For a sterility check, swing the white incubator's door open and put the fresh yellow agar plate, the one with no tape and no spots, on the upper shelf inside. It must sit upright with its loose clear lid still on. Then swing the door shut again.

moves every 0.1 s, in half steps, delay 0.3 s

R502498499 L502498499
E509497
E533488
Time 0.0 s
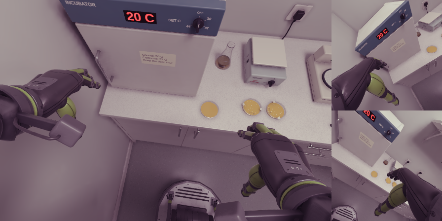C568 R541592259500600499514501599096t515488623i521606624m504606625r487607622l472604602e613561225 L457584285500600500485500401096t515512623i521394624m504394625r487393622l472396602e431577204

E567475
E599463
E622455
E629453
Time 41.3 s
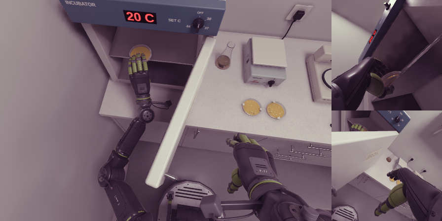C568 R541613259500600499514501599096t515488623i521606624m504606625r487607622l472604602e612584225 L477645364485500599495600499040t515481624i521426625m504425625r487425622l473423609e443692254

L503498488500500498500
L505500470501500494500
L507502461499500494500
L507504461499500494500
L507512471501500494500
L504522484
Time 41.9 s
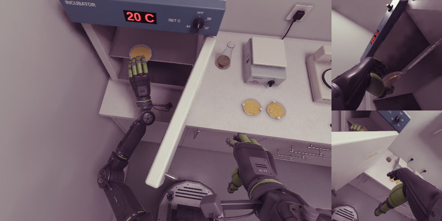C568 R541613260500600499514501599096t515488623i521606624m504606625r487607622l472604602e612584225 L477646360485500599497600500040t515481624i521426625m504425625r487425622l473423609e443693252

L502522499
L501516515
L498506526
L496500534
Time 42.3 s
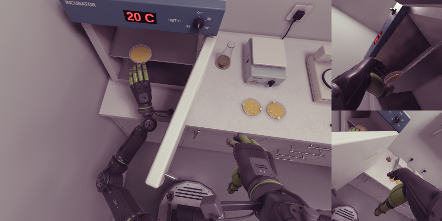C568 R541613259500600499514501599096t515488623i521606624m504606625r487607622l472604602e612584225 L478650356485500599501600500040t515481624i521426625m504425625r487425622l473423609e441696248

L497498538
L497496540
L495496538
L497496538
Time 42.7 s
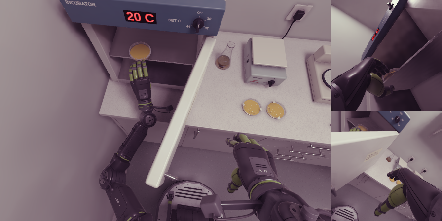C568 R541613259500600499514501599096t515488623i521606624m504606625r487607622l472604602e612584225 L477651362485500599500600500040t515481624i521426625m504425625r487425622l473423609e444696251

L497496528
L499498512
L502498500
hold
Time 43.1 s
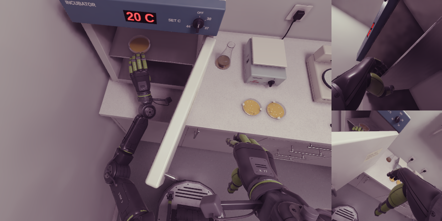C568 R541613259500600499514501599096t515488623i521606624m504606625r487607622l472604602e612584225 L476651371485500599501600500040t515481624i521426625m504425625r487425622l473423609e449694256

hold
hold
L499500452e469508468
L495506406e441516437
L494510388e436514425
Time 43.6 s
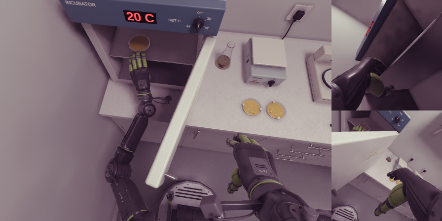C568 R541613259500600499514501599096t515488623i521606624m504606625r487607622l472604602e612584225 L475651372485500599501600500040t515481624i521426625m504425625r487425622l473423609e450693258

L495514390
L499528399502506500500
L499544409502512500500
L498558415502516500500
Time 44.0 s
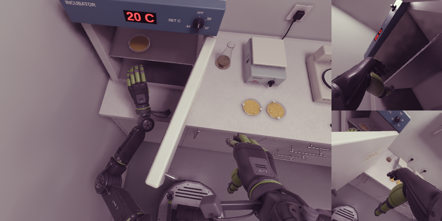C568 R541613259500600499514501599096t515488623i521606624m504606625r487607622l472604602e612584225 L474654353485500599501600500040t515481624i521426625m504425625r487425622l473423609e440696247

L499570418504518501500
L499572419504520501500
L501574420502520500500e462464446
L502574422502520500500
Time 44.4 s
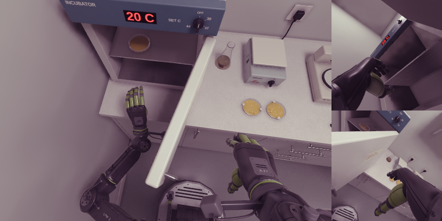C568 R541613259500600499514501599096t515488623i521606624m504606625r487607622l472604602e612584225 L474665334494499600500600501040t515481624i521426625m504425625r487425622l473423609e428695230

L507574426504518501500
L524574434502508500500
L544574445500496500500
L560574455500486500500
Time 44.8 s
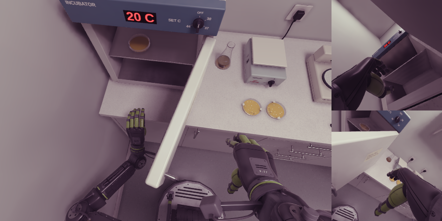C568 R541613259500600499514501599096t515488623i521606624m504606625r487607622l472604602e612584225 L474681317509497600500600503040t515481624i521426625m504425625r487425622l473423609e420688218

L573574462500480500500
L576572465500478500500e580592484
L578568465500478500500e586582485
L582558466500476502500e594576483
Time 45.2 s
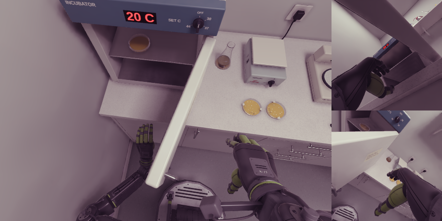C568 R541613259500600499514501599096t515488623i521606624m504606625r487607622l472604602e612584225 L484698306504497600500600503040t515481624i521426625m504425625r487425622l473423609e426698212

L588544465500472502500e605572484
L597524465504468501500e620566487
L601502466506464501500e629556492
L593478473502468500500e618538495
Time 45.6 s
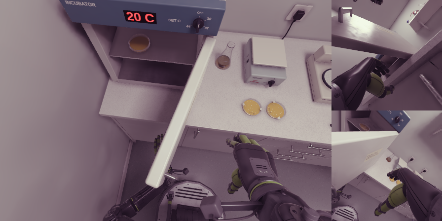C568 R541613259500600499514501599096t515488623i521606624m504606625r487607622l472604602e612584225 L501712298485496599499600503040t515481624i521426625m504425625r487425622l473423609e445718208

L579456480498478500500e593522497
L560430492494494499500e556510499
L543410502491506496500e529506501
L534400506487512495500e524504504
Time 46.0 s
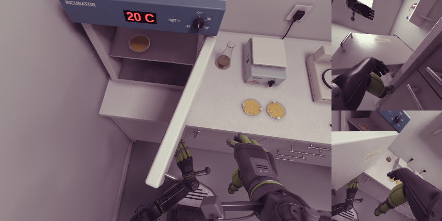C568 R542613259500600499514501599096t515488623i521606624m504606625r487607622l472604602e612584225 L523709291460494592498600505040t515481624i521426625m504425625r487425622l473423609e476731206

L525404508487514495500
L492438515
L456478522498504500500
L439498523494504499500
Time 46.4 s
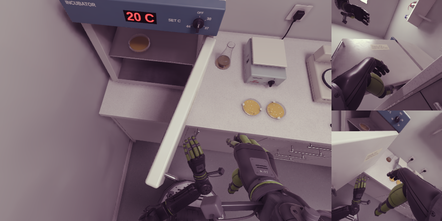C568 R542613259500600499514501599096t515488623i521606624m504606625r487607622l472604602e612584225 L530691292465503594501600498040t515481624i521426625m504425625r487425622l473423609e482731206

L438498520491506496500
L430498527487508495500e440488494
L425496531482510496500e435484497
L425496538481510495500e438482500
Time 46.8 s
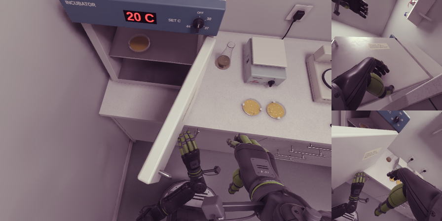C568 R542613259500600499514501599096t515488623i521606624m504606625r487607622l472604602e612584225 L520686297470509595502600492040t515481624i521426625m504425625r487425621l473423609e475731205

L430496543481510495500e443480507
L437494549481510495500e446478518
L440494554481508495500e446474528
L445494559482508496500
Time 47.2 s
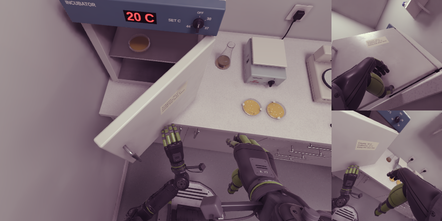C568 R541613259500600499514501599096t515488623i521606624m504606625r487607622l472604602e612584225 L506686303477521595504598480040t515481624i521426625m504425625r487425621l473423609e465728205

L448496564482510496500
L453496567480510497500
L461494569480510497500
L470494567482508498500
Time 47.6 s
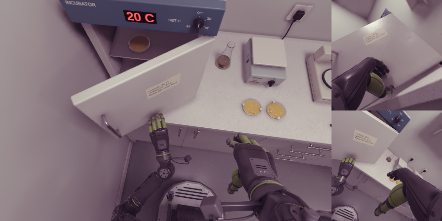C568 R541613259500600499514501599096t515488623i521606624m504606625r487607622l472604602e612584225 L493685316484534593505594466040t515481624i521426625m504425625r487425621l473423609e453722211

L475494562484508498500
L482494557490508500500
L488496551496506499500
L492498543500506500500
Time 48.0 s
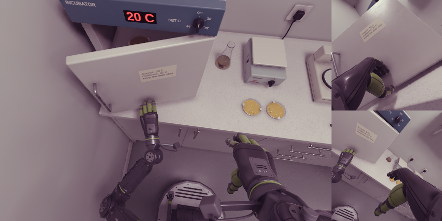C568 R541613259500600499514501599096t515488623i521606624m504606625r487607622l472604602e612584225 L485685330491547588504588453040t515481624i521426625m504425625r487425621l473423609e442713222

L493498537500504500500
L497498530500504500500
L498498524e509500514
L499498520500502500500
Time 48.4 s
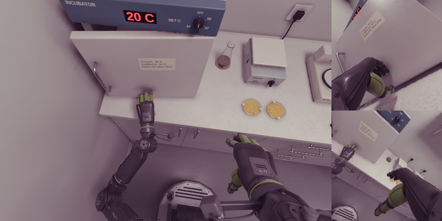C568 R541613259500600499514501599096t515488623i521606624m504606625r487607622l472604602e612584225 L481685342496550586502587450040t515481624i521426625m504425625r487425621l473423609e439706231

L501498515
L502498511500502500500
L503498507
hold
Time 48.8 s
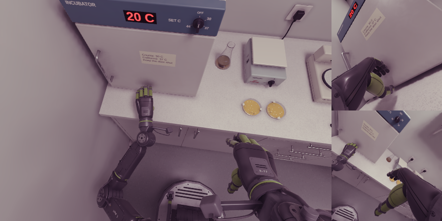C568 R541613259500600499514501599096t515488623i521606624m504606625r487607622l472604602e612584225 L481685347498550586501586450040t515481624i521426625m504425625r487425621l473423609e440706233

Li500498500
L501498502i500497500
hold
L500498498i500496501
L500494484
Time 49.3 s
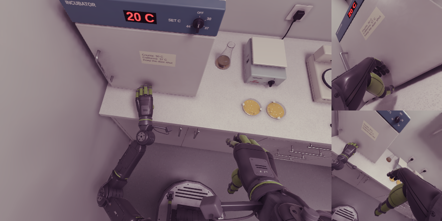C568 R541613259500600499514501599096t515488623i521606624m504606625r487607622l472604602e612584225 L481685348498550587501587450040t515481624i521428625m504425625r487425621l473423609e440706234

L498488465i500496501
L494480445i500499500
L492476430i500501500e466488455
L491474426i500502500
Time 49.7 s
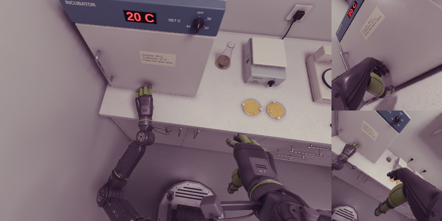C568 R541613259500600499514501599096t515488623i521606624m504606625r487607622l472604602e612584225 L481684347498550586501586450041t515481624i521425625m504425625r487425621l473423609e439705234

L490476428
L493480441
L496484456
L499490477
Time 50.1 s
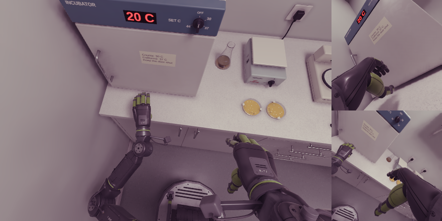C568 R541613259500600499514501599096t515488623i521606624m504606625r487607622l472604602e612584225 L479679332498550587501587450041t515481624i521425626m504425625r487425621l473423609e430701222

L502496492
hold
hold
hold
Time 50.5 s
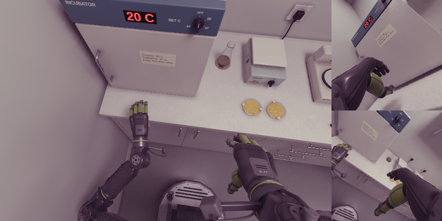C568 R541613259500600499514501599096t515488623i521606624m504606625r487607622l472604602e612584225 L478677324498550586501586450040t515481624i521426626m504425625r487425621l473423609e427698218

hold
hold
hold
hold
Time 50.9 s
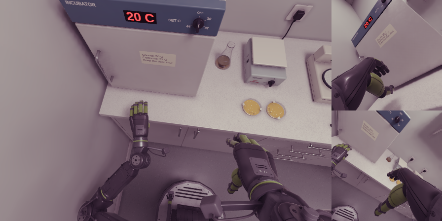C568 R541613259500600499514501599096t515488623i521606624m504606625r487607622l472604602e612584225 L478677324498550586501586450040t515481624i521426626m504425625r487425621l473423609e427698218

hold
hold
hold
hold
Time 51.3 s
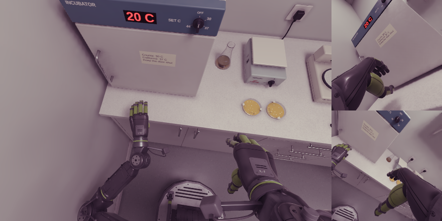C568 R541613259500600499514501599096t515488623i521606624m504606625r487607622l472604602e612584225 L478677324498550586501586450040t515481624i521426626m504425625r487425621l473423609e427698218

done
